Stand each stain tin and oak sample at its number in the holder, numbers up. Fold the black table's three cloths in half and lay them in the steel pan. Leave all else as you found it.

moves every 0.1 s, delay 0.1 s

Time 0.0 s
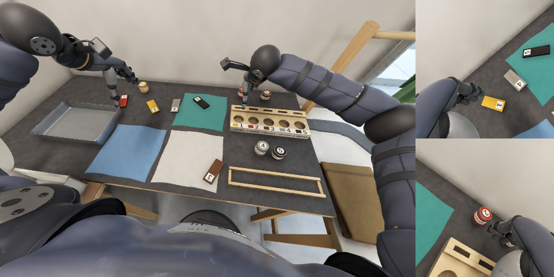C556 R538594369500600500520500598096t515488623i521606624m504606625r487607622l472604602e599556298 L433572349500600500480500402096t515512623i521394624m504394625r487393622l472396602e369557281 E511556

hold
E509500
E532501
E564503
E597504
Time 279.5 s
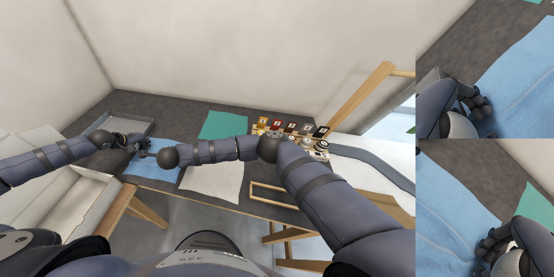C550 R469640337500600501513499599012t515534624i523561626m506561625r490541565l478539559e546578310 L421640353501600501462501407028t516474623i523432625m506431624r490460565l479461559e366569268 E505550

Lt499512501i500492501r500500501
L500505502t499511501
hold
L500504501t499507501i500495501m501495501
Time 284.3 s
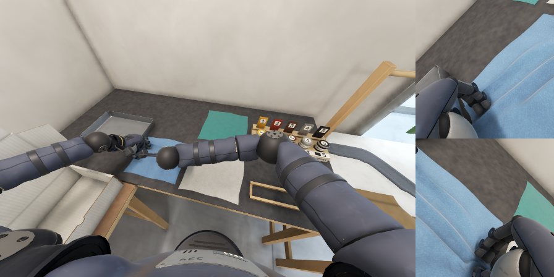C550 R469640337500600501513499599012t515534624i523560625m506561625r490541565l478539559e546578310 L420640349501600502462502408051t514488624i524422625m506422625r490460566l479461559e365567265 E505550

Lt502480497i499508499m500508498r500500497l501500497
Lt502480497m500507498
Lt501484497i500507499m500507499r500500497l501499497
L500501501t500495500r500500497
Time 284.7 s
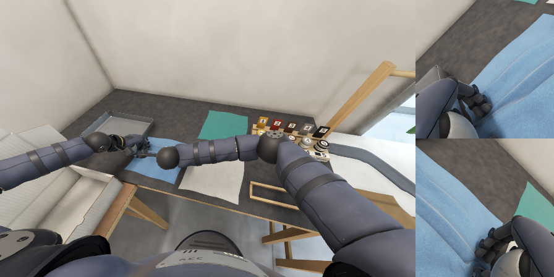C550 R469640336500600501513499599012t515534624i523560625m506561625r490541565l478539559e546578310 L420640349501600502461502408026t516471622i523429625m506430623r490460563l479461557e365567265 E505550

Lt499501501i500503500m500502501l500500498
Lt499504502m500501501r500500497l500500498
Lt500504501
Lt500504501i500502500r500499499l500499499
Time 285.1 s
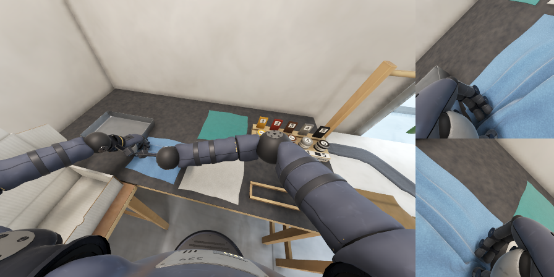C550 R469640336500600500513500599012t515534624i523560625m506561625r490541565l478539559e546578310 L420640350501600502462503408021t516469623i523432625m506433624r490460560l479460554e365567265 E505550

Lt500499500i500504500m500503500l500500501
Rr500500501 L500502500498500501500t500493499i500507499m500505499r499499500
R500502500 L500502500497500502500t501490497i500508498m500507498r499499499l500499499
Rt500499500 L500502500497500502500t500493499i499508499m500505499r500499498l500499498
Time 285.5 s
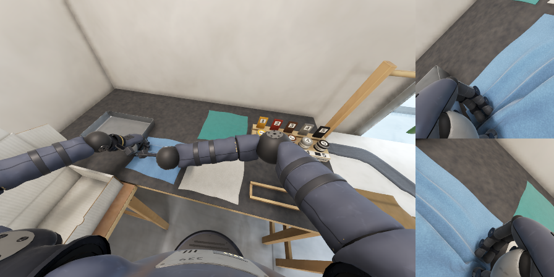C550 R469640336500600501513499599012t515534624i523560625m506561625r490540565l478539559e546578310 L420640350500600500462500408013t516464622i523435624m506438623r490459559l478460554e366567266 E505550

Rt500504500i500495500m500495500 Lt501490497i499509498m500506498r500499498
Lt501491497i499508498m500505498r500499498l500500498
R500501500i500494500m500495500 Lt501489496i499509498m500506498
Rt500506500i500494500m500495500 L500502500499500500500r500499499
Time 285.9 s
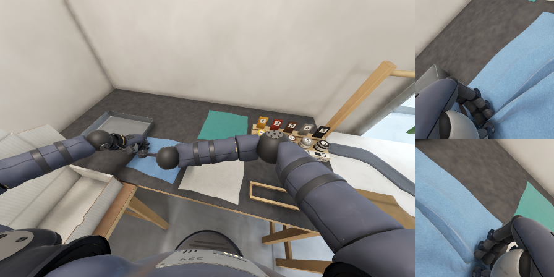C550 R469640336500600501513499599006t515535625i524557626m506556626r490541566l478539559e546578310 L420640350499600499462499408001t517458620i523440624m506443622r490458557l478459551e366568266 E505550

Rt500506500i500493500m500495500 Li499507498m499505499
Rt500506500i500492499m500494500 Lt500491497i499507498m499505499l500499500
Rt500503499i500497499m500493499 Li499508498m499506499
Rm500492499 Lt501490496m500506498
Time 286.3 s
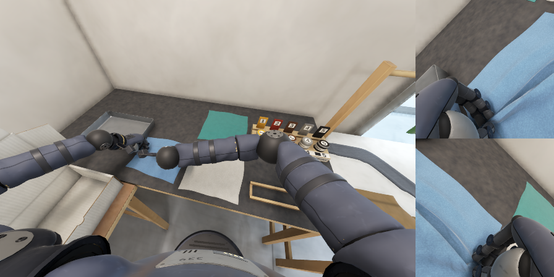C550 R469639337500600501513499599002t515535626i525552626m506553627r490541566l478539559e546578310 L420640350500600499462499408001t516458621i523441624m506444623r490457556l478458551e366568266 E505550

R500502499t501514496i498493498m500494497 Lt501489496i499509498m500507498
Rt502523493i497490497m499493495r500500497l501501498
Rt503530489i496488495m499490493
R500501500r500500497l501500497 L499502498t501487495i499509497m500507497
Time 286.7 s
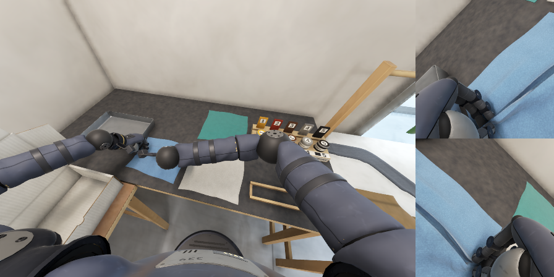C550 R469639336500600501513499599000t515536626i524551626m507552626r490541564l479540558e546578310 L420640350500600499462499408000t516459622i523442625m506445624r490457556l478458551e366568267 E505550

Rr500500497l500500498
Rt503529489l500500498
Ri498487495r500500497l500500498 Li499509497
Rr500500497l500501498 Lt501486495
Rl500501498
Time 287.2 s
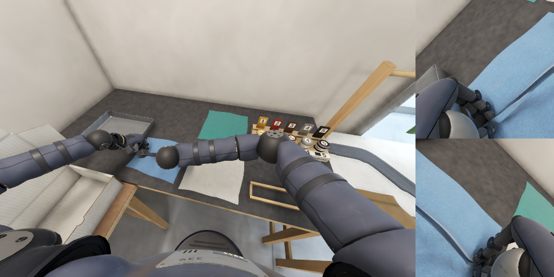C550 R469639336500600501513499599000t515536626i524550626m509551626r490540560l479540555e546578310 L420640350500600499462499408000t517459622i523443625m507445624r490457556l478458551e366568266 E505550

R500501500r500501497l500501498 Li498509497m499508497
Rt502530489l500501498 Li498510497
Rl500501498 Lm499509496
Rr500501499 Lt501485494
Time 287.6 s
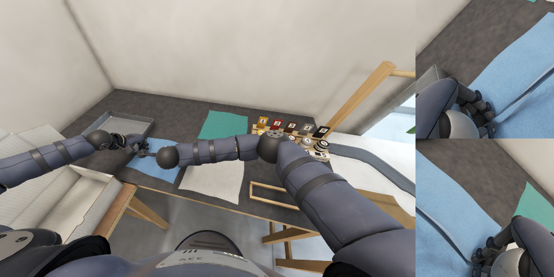C550 R469639336500600501513499599000t515536626i525550626m509552626r490541557l478542551e546578310 L420640350500600499462499408000t517459622i523443625m506445624r490457556l478458551e366568266 E505550

R500500500m496487493 L500501500i498510496
R500497500r499501499e501504499 L500499500
R500494500r499501499e502506498 L500494499
R501489499e502504499 L500488499
R501487498e502500500 L500484499
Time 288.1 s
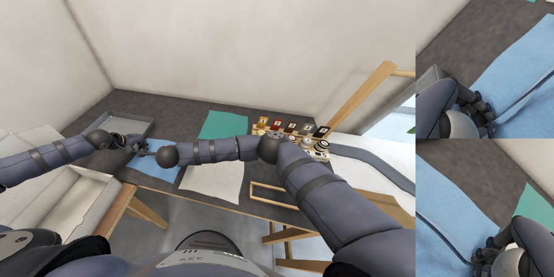C550 R469637336500600500513500599000t515536626i525549625m508552626r490542556l478542551e547580310 L421638349499600498462498408000t517459622i523444625m506445624r490457556l478458551e366566265 E505550

R501486498e501497501 L500484499
R501488499 L500486499
R500492499 L501491499
R500495499 L500495500
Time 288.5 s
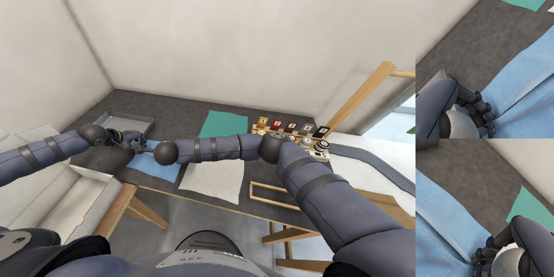C550 R469632336500600501513499599000t514536626i525549625m508552626r490543556l478542551e547578310 L421632349499600498462498408000t517459622i523444625m506445624r490457556l478458551e365564265 E505550

L500497500
hold
hold
Lt501485494
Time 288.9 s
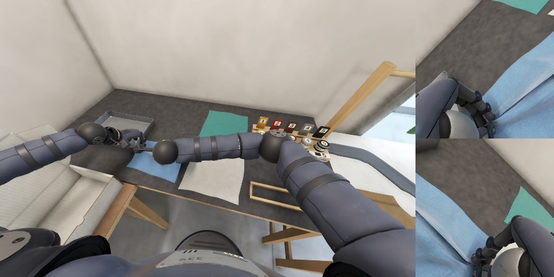C550 R469631335500600501513499599000t514536626i525549625m508552626r490543556l478542551e547578310 L421631349499600498462498408000t517459622i523444625m506445624r490457556l478458551e365564264 E505550

hold
hold
hold
hold
hold
hold
hold
hold
L500500500
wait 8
R501495500 L500496500
R501491500 L500491500
R501487499 L501486499
R502484499 L501483499
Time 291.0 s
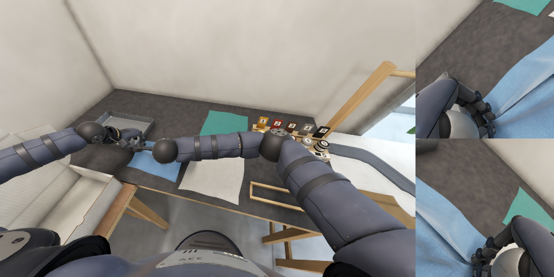C550 R469628336500600501513499599000t514536626i525549625m508552626r490543556l478542551e547576311 L421629349499600498462498408000t517459622i523444625m506445624r490457556l478458551e364563264 E505550

R502480499 L501480499
R502478499 L501478499
R502478499e501485504 L501478499
R502479499e501479505 L501478499
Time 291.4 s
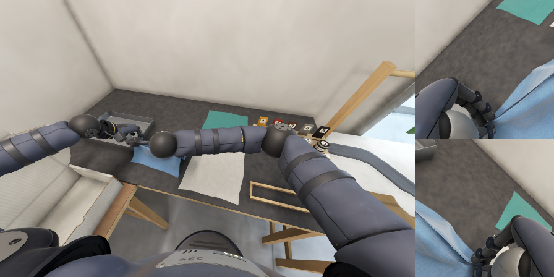C550 R470619335500600501513499599000t514536626i525549625m508552626r490543556l478542551e548571313 L421620348499600498462498408000t517459622i523444625m506445624r490457556l478458551e364560263 E505550

R502480499e502478505 L501480499
R502482499e502479504 L501482500
R502486500e502481503 L501486500
R501490500e502485502 L501489500
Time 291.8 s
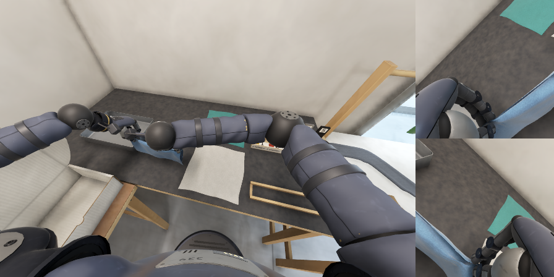C550 R470611335500600501513499599000t514536626i525549625m508552626r490543556l478542551e548561314 L422611348499600498462498408000t517459622i523444625m506445624r490457556l478458551e364558263 E505550

R501495500 L500494500
R501498500
hold
L500500500
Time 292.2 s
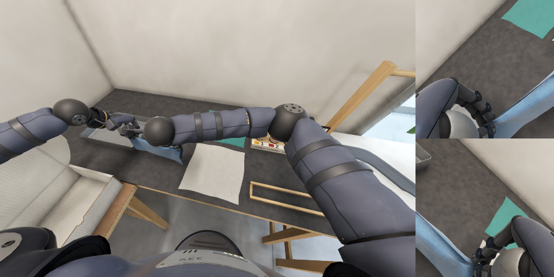C550 R471609335500600501513499599000t514536626i525549625m508552626r490543556l478542551e548559315 L422609348499600498462498408000t517459622i523444625m506445624r490457556l478458551e364558263 E505550

hold
hold
hold
hold
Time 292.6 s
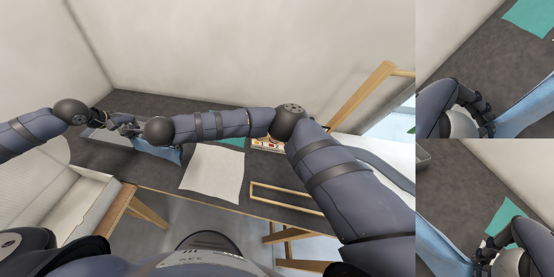C550 R471609335500600501513499599000t514536626i525549625m508552626r490543556l478542551e548559315 L422609348499600498462498408000t517459622i523444625m506445624r490457556l478458551e364558263 E505550

hold
hold
hold
hold
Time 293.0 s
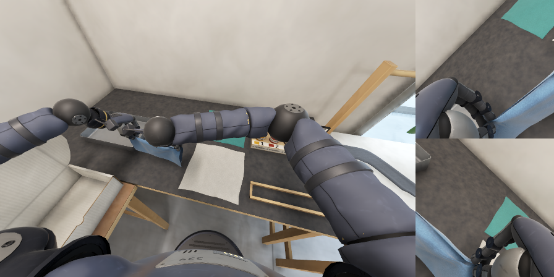C550 R471609335500600501513499599000t514536626i525549625m508552626r490543556l478542551e549559315 L422609348499600498462498408000t517459622i523444625m506445624r490457556l478458551e364558263 E505550

hold
hold
hold
hold
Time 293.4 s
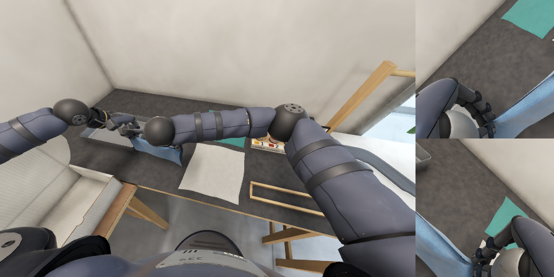C550 R471609335500600501513500599000t514536626i525549625m508552626r490543556l478542551e549559315 L422609348499600498462498408000t517459622i523444625m506445624r490457556l478458551e364558263 E505550

hold
hold
hold
hold
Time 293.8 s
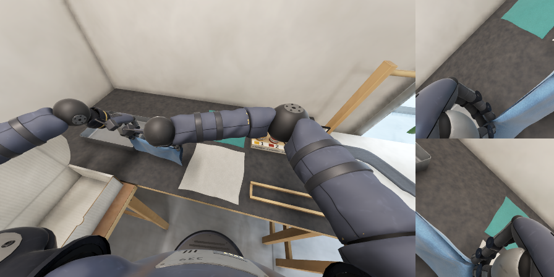C550 R471609335500600501513499599000t514536626i525549625m508552626r490543556l478542551e549559315 L422609348499600498462498408000t517459622i523444625m506445624r490457556l478458551e364558263 E505550

hold
hold
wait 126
R500498502500499500500 L500497503500497501500
R499495504501498500500 L500495506501495501500
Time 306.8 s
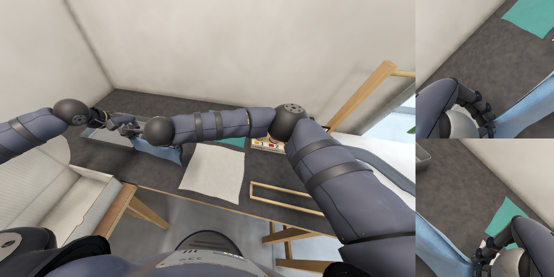C550 R471609335500600501513500599000t514536626i525549625m508552626r490543556l478542551e549559315 L422609348499600498462498407000t517459622i523443625m506445624r490457556l478458551e364559263 E505550

R499494507502497500500 L500494510502493500500
R498495508502495501500 L500494512502491500500
R497495510502494501500 L500494514502489501500
R497494511503495501500 L500495516502488501500
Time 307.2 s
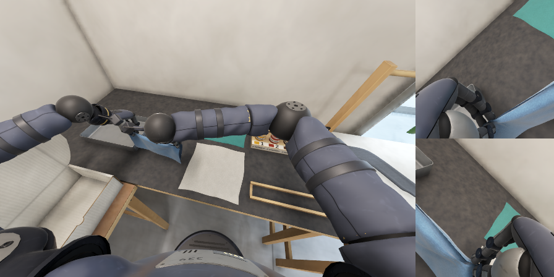C550 R470607338499600503507497600000t514536626i525549625m508552626r490543556l478542551e550557315 L422606353499600500474500404000t517459622i523444625m506445624r490457556l478458551e365561267 E505550

R497494511503495501500 L501495516502488501500
R497495511503494500500 L501494516502489501500
R497495511503494500500 L501494516502489501500
R497495511502494501500 L501495516502488501500
